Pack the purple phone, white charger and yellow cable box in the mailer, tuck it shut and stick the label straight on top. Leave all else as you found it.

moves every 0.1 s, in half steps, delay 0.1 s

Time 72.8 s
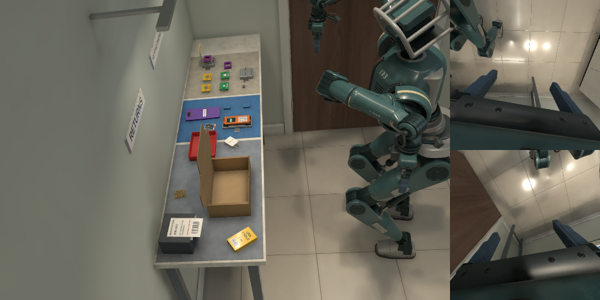C544 R571789700500600500475500403110e643726719 L602780481500600500476500403110e557727541

hold
R500496500 L500496500
R500486500e500486500 L500486500e500486500
R500472500e500470500 L500472500e500470500
R500458500e500458500 L500460500e500458500
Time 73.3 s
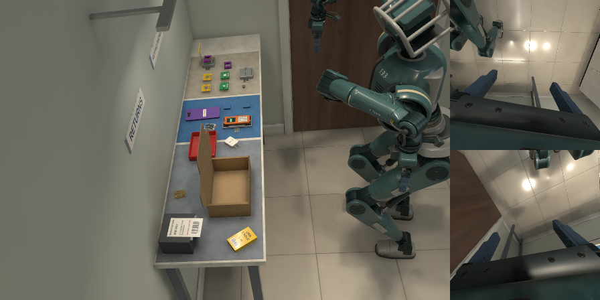C544 R571786701500600500475500403110e643723719 L602777481500600500476500403110e557724541

R500450500e502454499 L500450500e500454500
R500446500e502452499 L500444500e501452502
R500448500e502454499 L500448500e501454502
R500454500e500456500 L500454500e500456500
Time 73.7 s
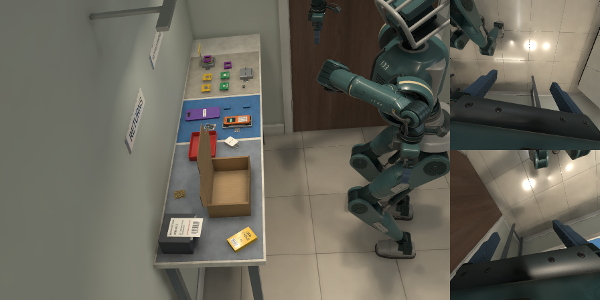C544 R571777701500600500475500403110e643716719 L602767481500600500476500403110e557717541

R500456500e500456500 L500458500e500456500
R500458500e500456500 L500458500e500456500
R500460500e500458500 L500460500e500458500
R500462500e500460500 L500462500e500460500
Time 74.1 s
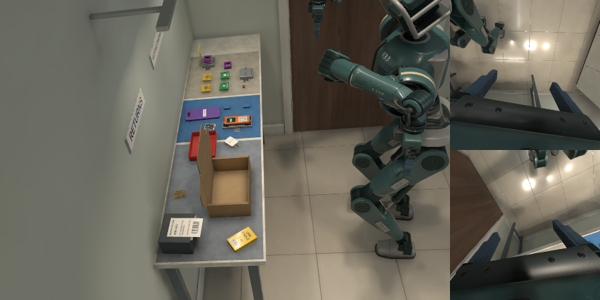C544 R571767701500600500475500403110e643706719 L602758481500600500476500403110e557707541

R500460500e500460500 L500460500e500460500
R500458500e500460500 L500458500e500458500
R500460500e500460500 L500460500e500460500
R500466500e498460501 L500466500e499462498
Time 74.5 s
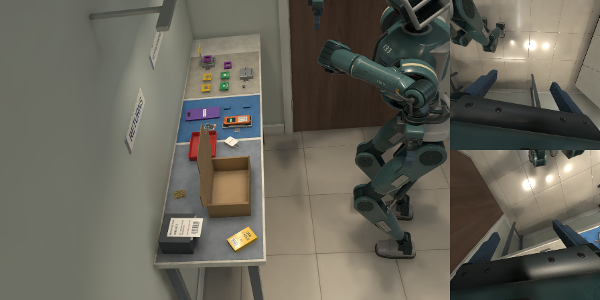C544 R571759700500600500475500403110e643698719 L602750481500600500476500403110e557699541

R500476500e498466504 L500476500e496466498
Re500482503
L500498500
hold
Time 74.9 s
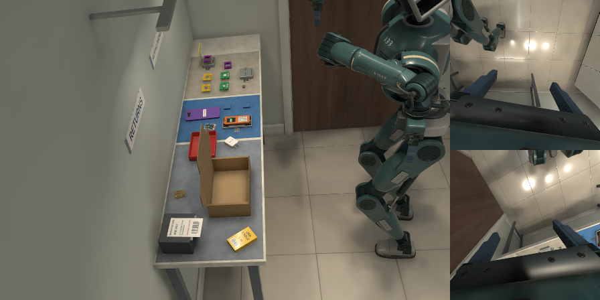C544 R571755700500600500475500403110e643692719 L602746481500600500476500403110e557692541

hold
hold
hold
B502502501
B505505502
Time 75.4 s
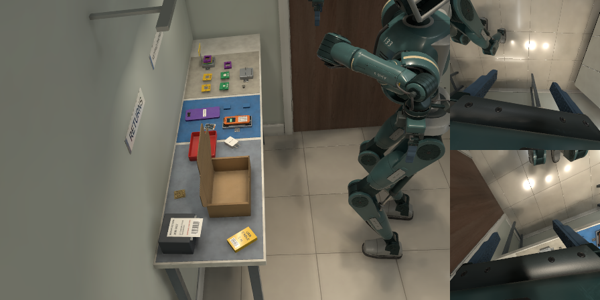C544 R571755701500600500475500403110e643692719 L602746481500600500476500403110e557692541

B508510503
B512514505
B515518506
B518521508
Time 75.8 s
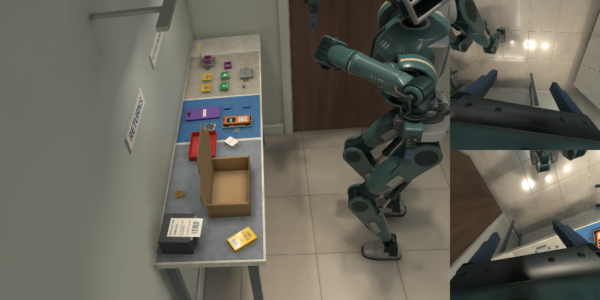C544 R563755695500600500476500403110e635692715 L598746477500600500477500403110e552692535

B521525509
B524528510
B526531511
B528533512
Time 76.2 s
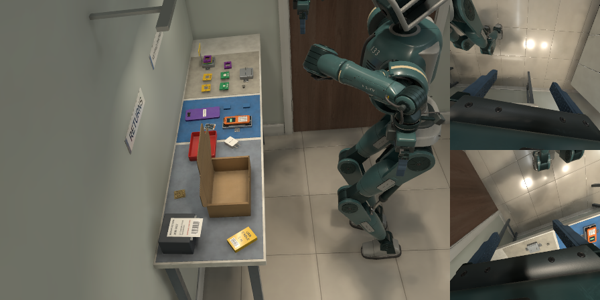C544 R548755684500600500479500402110e620692706 L589746466500600500480500402110e541692524

B530535513
B532537513
B533539514
B533540514
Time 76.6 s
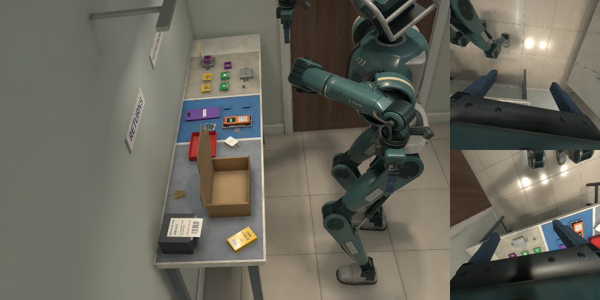C544 R531755671500600500482500402110e605691696 L580746454500600500483500401110e531692512

B534541515
B534541514
B534541514
B533539514
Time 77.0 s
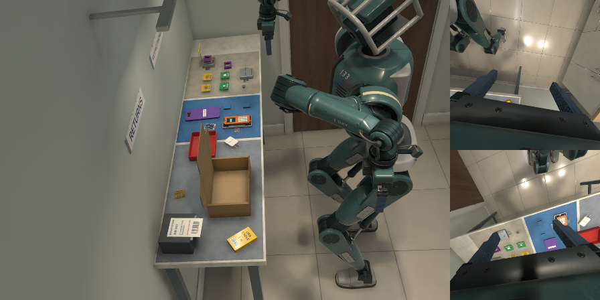C544 R510755652500600500486500401110e583691681 L568746438500600500487500401110e517692494

B532538514
B531537514
B530535513
B528533512
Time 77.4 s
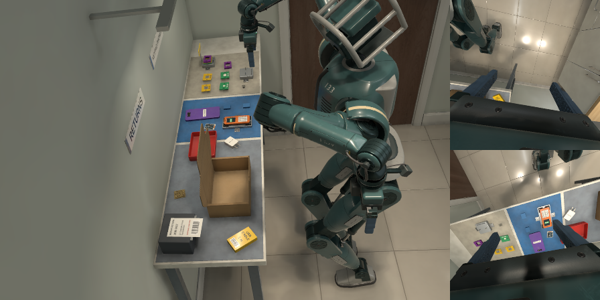C544 R492755635500600500490500400110e562691666 L557746423500600500491500400110e505692477

B525530510
B523527509
B520523509
B517520508
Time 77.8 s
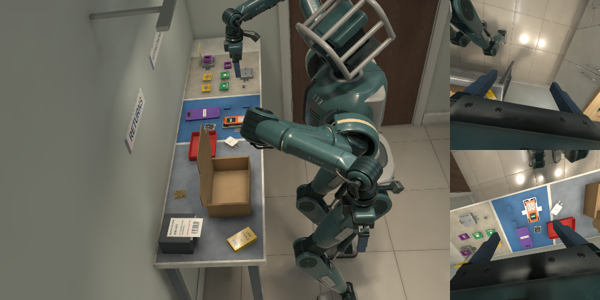C544 R478755620500600500493500400110e546691654 L550746411500600500494500400110e495692462

B514516506
B511513504
B507509503
B504504502
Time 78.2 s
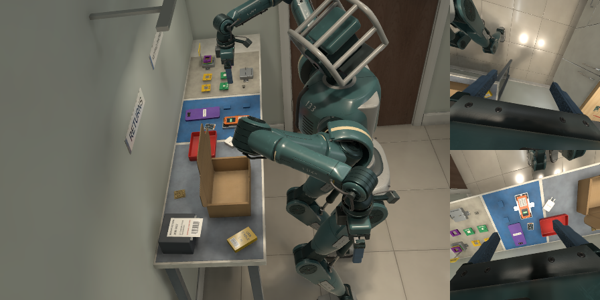C544 R470755613500600500495500400110e538691646 L546746404500600500496500400110e490692454

hold
hold
hold
hold
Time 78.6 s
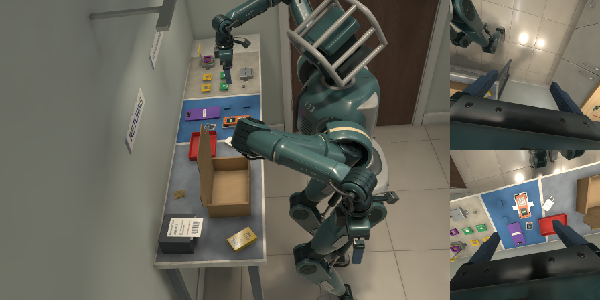C544 R470755612500600500495500400110e536691645 L546746404500600500496500400110e489692453

hold
hold
R500500500500500500490 L498498501502500499469
L492492503503500493500
L485482506506502484500
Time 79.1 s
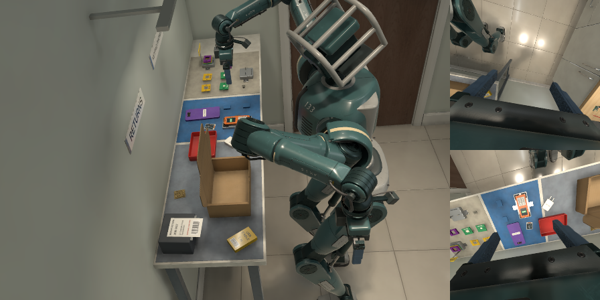C544 R470755612500600500495500400102e536691645 L545745404501600500496500400104e488693453

L472466513511504467500
L464452518517506456500
L458442523520506446500
L460436526524506441500
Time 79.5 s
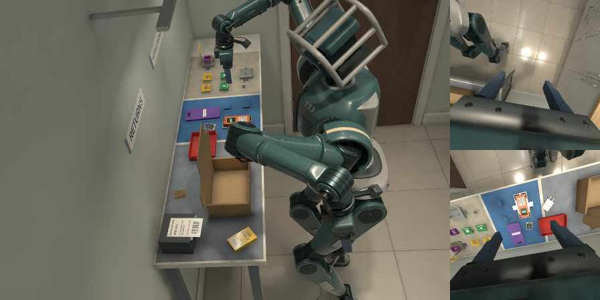C544 R470755612500600500495500400100e536691645 L540739407521597507494508401079e482701459

L465436530526504440500
L473438534528502440500
L482442537530500442500e486546518
L488444538531498443500
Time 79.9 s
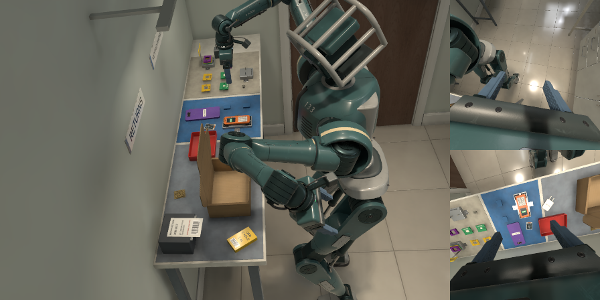C544 R469755612500600500495500400100e536691645 L533726413560577521499528404079e476715465

R497506502497500507500 L491444543532494442500
R491512504495500513500 L492448547532492442500
R486520508492500523500 L488450558532488442500
R483524510488498531500 L482450567529484445500e495554541
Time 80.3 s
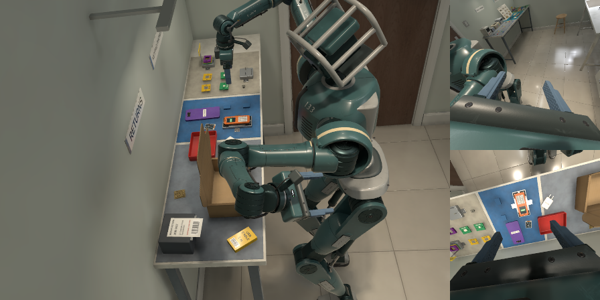C544 R469756612495600498495498400100e538693647 L531715422584539537518545412079e474725468

R478530514484498539500 L466454579524478448500
R474534516483498542500 L451462589519474454500e502566540
R472538515483496544500 L440478588510472466500e505584521
R473538517485496545500 L436492578499474478500e511608492
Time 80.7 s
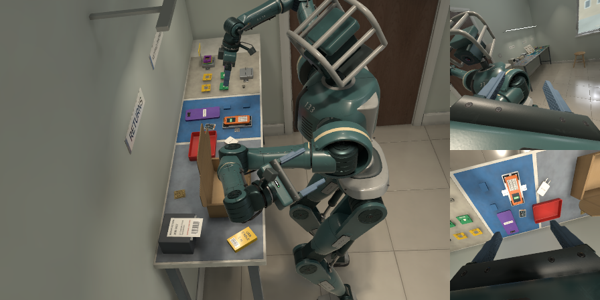C544 R464762615470595488498487401100e547708656 L525705438585499553547548426079e474737476

R474536516486494542500 L435506571492474489500e527642441
R473536514488494538500 L433518565487476495500e545652399
R470548519488502538500 L435532557483478500500e566636366
R468556528490514537500 L439540549481482504500e578598351
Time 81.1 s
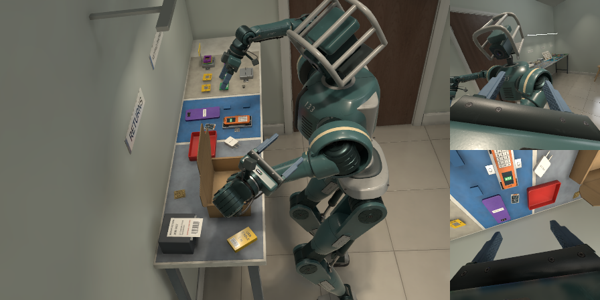C544 R458770618444579477509478403100e555746661 L511706453573492568565539434079e479764467

R472552530489528530500 L444550542479484508500e591560336
R476540525491540521500 L447558536477488512500e595520334
R480532520491548511500 L449570529473490514500e598478334
R481528518491550504500 L450580523471492518500e592444350
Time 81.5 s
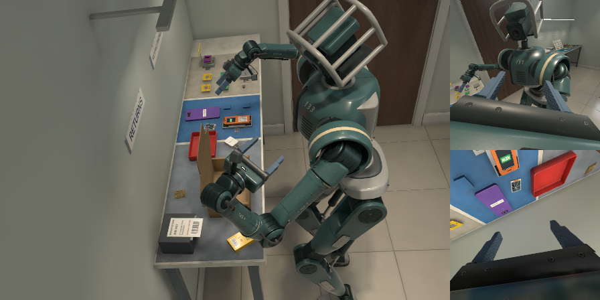C544 R453780623425564483497472404100e561771654 L500715463566507575570533436079e496778435

R480526520494548499500 L448598517465492523500e582414370
R475530520499544491500e449524487 L447616511459494529500e563408403
R466538524502532479500e428510492 L450630502455498533500e541422436
R459542529507518468500e418496495 L452636495451500535500e523442464
